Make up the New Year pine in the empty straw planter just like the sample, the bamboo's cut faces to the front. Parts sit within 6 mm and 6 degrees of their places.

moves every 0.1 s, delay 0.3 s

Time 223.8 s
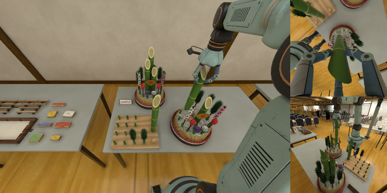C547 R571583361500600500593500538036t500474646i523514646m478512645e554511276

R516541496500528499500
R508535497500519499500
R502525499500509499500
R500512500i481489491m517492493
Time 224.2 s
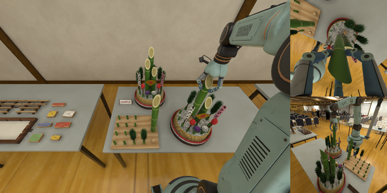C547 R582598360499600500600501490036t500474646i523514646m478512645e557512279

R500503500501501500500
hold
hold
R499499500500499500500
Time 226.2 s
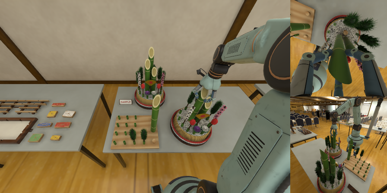C547 R582613359500600501599500486036t500474646i522514646m478513645e559514283

R500505500
R500505500
R500505499
R500505500
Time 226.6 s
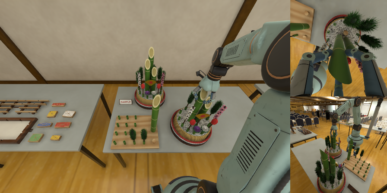C547 R582616359500600501599500486036t500474646i522514646m477513645e559515285

R500503500t499514494i482488491m517493492
hold
hold
R500501500t499511496i485490494m514494495
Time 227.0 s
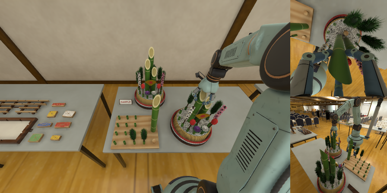C547 R582618359500600501599500486036t500474646i522514646m478513645e559515286

Rt500504498i494496498m505497498
Rt500499500i501500500m499500500
Rt500497500i502501500m497501500
Rt500495500i504502500m496502500
R500500500t500487501i510506500m489506501
Rt500489501i510505500
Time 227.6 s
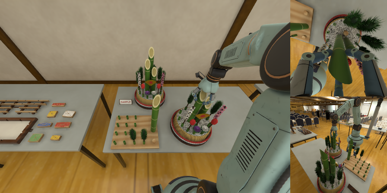C547 R582618359500600501599500486038t500473646i524514646m477513646e559515286

Ri507503500
Rt500498500
hold
R500499500
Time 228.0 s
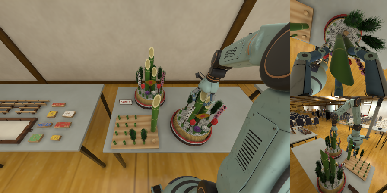C547 R582618359500600501599500486061t500461647i533520647m467519646e559515286

R500493500
R500485500
R500474500
R500466500
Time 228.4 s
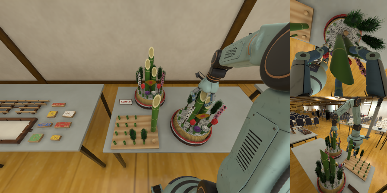C547 R582618359500600500599500486063t500460647i535520647m465520647e559515285

R500460500
R500455500
R495462499
R487471499
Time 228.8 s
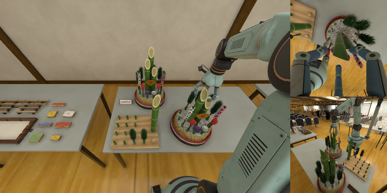C547 R582603359500600501599500486063t500460647i535520647m465520647e558512280

R473478497500502500500
R460482495500505500500
R452487494501507500500
R449491494501510500500
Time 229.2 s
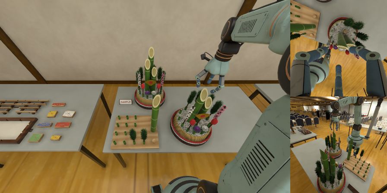C547 R578590358500600501599500486063t500460647i535520647m465520647e556511276

R449495493502512500500
R448498493502513499500
R447501493502514499500
R448504494502514500500
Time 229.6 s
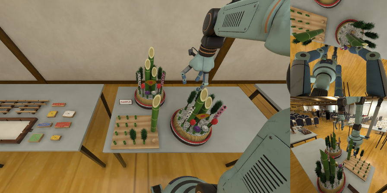C547 R557584356501600502596500473063t500460647i535520647m465520647e551509270

R450508494502513500500
R450512493502512500500
R455518494501510500500
R465521495501507500500
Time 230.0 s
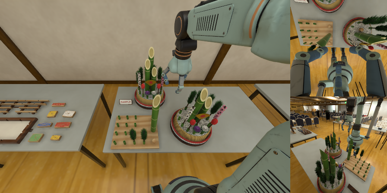C547 R531586353504600506588499452063t500460647i535520647m465520647e547508266

R479521497501504500500
R492519499500502501500
R499511500500501501500
R501504500
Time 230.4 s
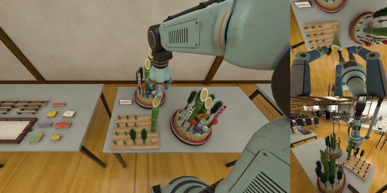C547 R516594350506600507582499442063t500460647i535520647m465520647e544509269

hold
hold
R500506500t500505500i496498500m504498500
R500515499
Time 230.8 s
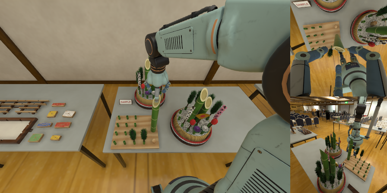C547 R515597350505600507581500442063t500460647i535520647m465520647e544509270

R500525499t500505500i496498500m504498500
R500533499t500505500i496498500m504498500
R500537500t500505500i496498500m504498500
R500538500t500505500i496498500m504498500
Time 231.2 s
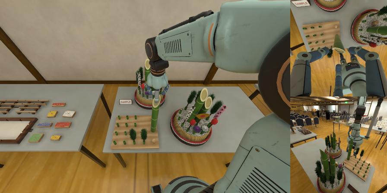C547 R515604350505600507581500442055t500465647i531518647m469518647e543510271

R500527500t500505500i496498500m504498500
R500517500t500505500i496498500m504498500
R500509499t500505500i496498500m504497500
Rt500505500i496497500m504497500
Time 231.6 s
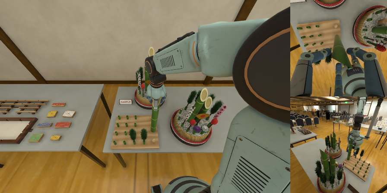C547 R515618350505600506581499442045t500470647i527516646m473516647e541511276

R500500500t500502499i497498499m503498499
Rt500507497i490494496m510494496
Rt500513494i483490492m517490492
Rt500515494i481489491m519489491
R500498500
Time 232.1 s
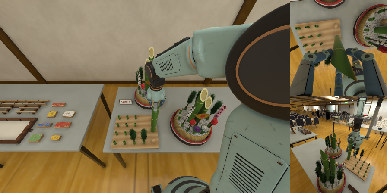C547 R515621350505600507581500442038t500475646i524514647m476514647e540512278

R500491500m518490491
R500483500
R500475500
R501470501
R507468505
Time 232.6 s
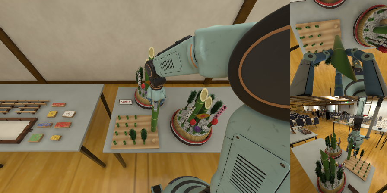C547 R515617350505600507581500442036t500476646i524514646m477513646e541512276

R516470511
R526472519500497500500
R535475524500492500500
R541477525500487500500
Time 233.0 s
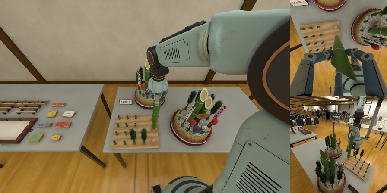C547 R518606352505600507581500442036t500476646i524514646m477513646e543510273

R544480524500483500500
R545482522500480500500
R546483520500478499500
R548485517501478500500
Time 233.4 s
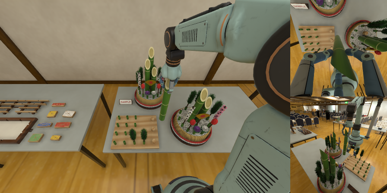C547 R533595362503600507589501455036t500476646i524514646m477513646e546510274

R551487513501478500500
R552488508500480500500
R552490505500484499500
R552492502500490499500
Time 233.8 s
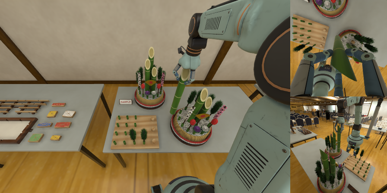C547 R554588370500600509599501485036t500476646i524514646m477513646e550512278

R551495498500495500500
R544502496
R536507495
R519512497
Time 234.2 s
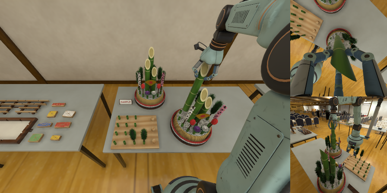C547 R578584371499600508600501506036t500476646i524514646m477513646e556513282

R506514499m518491492
R501509500
hold
hold
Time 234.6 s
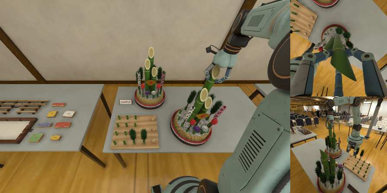C547 R590588370498600508600501507036t500476646i524514646m477513646e561514284

hold
R499500499
R500502498
R500503498
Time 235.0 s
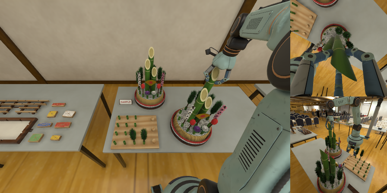C547 R591589370499600508600501507036t500476646i524514646m477513646e561515284

R500504499
R500505500
R500506500
R500505500
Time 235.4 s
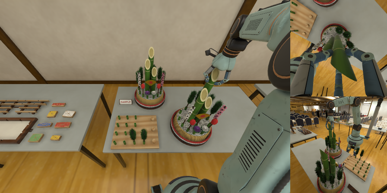C547 R591591369499600508600501506036t500476646i524514646m477513646e561514284

R500505500
R500505500
R500505500
R500505500
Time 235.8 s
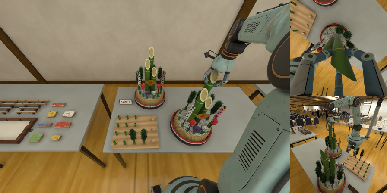C547 R591593369499600508600501506036t500476646i524514646m477513646e561515284

R500505500
R500505500
R500505500
R500505500
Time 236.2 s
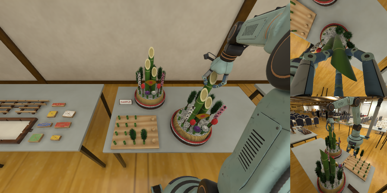C547 R591596369499600508600501506036t500476646i524514646m477513646e561515285

R500505500i480490491
R500505500
R500505500
R500505500
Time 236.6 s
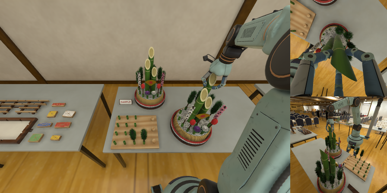C547 R591598370499600509600501506036t500476646i524514646m477513646e561515285

R499504500
R499502499
R500499500
hold
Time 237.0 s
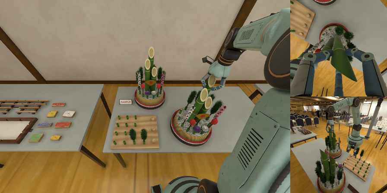C547 R591600370499600509600501506036t500476646i524514646m477513646e562515286

R501500500
hold
hold
hold
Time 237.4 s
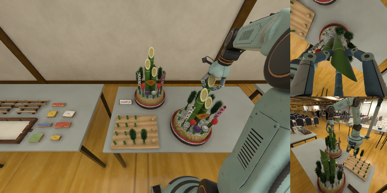C547 R591600370499600508600501506036t500476646i524514646m477514646e562515286

Rt500510496i485492494m514493494
Rt500504499i495497499m505498499
Rt500499500i501500500m499500500
Rt500497500i503502500m497501500
Rt500495500i504502500m496502500
Rt500487500i510506500m490506500
Rt500489500i507504500m492505500
Rm495503500
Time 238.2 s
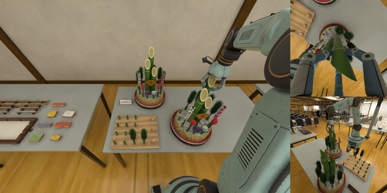C547 R591600369499600509600501506040t500474646i526515647m475514647e562515286

hold
hold
R500498500
R500491500
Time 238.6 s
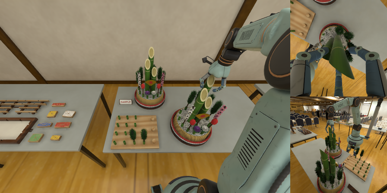C547 R591600369499600508600501506061t500462646i534519647m467519647e562515286

R500483500
R500473500
R500463500
R500456500
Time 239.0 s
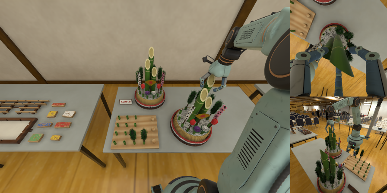C547 R591599369499600509600501506061t500462646i534519647m467519647e561515285

R498453499
R491461497
R482473494499499499500
R467484488497498498500
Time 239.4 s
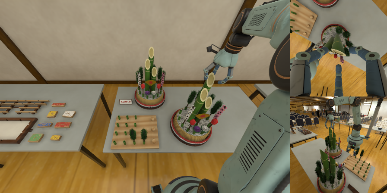C547 R591583369499600509600501506061t500462646i534519647m467519647e561514283

R456494484496498498500
R451503482496497498500
R451510481496496498500
R452515481495496498500
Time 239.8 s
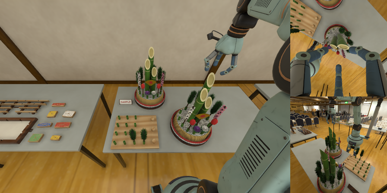C547 R580570365501600506600499508061t500462646i534519647m467519647e555511277

R452519481494496498500
R453522482494496498500
R455524483495496498500
R455526482495495497500
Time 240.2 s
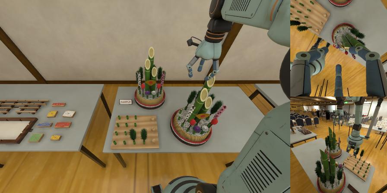C547 R558575357505600500599496514061t500462646i534519647m467519647e550509270

R456527482495495497500
R456528483495496497500
R457528483495496498500
R458530483495496498500
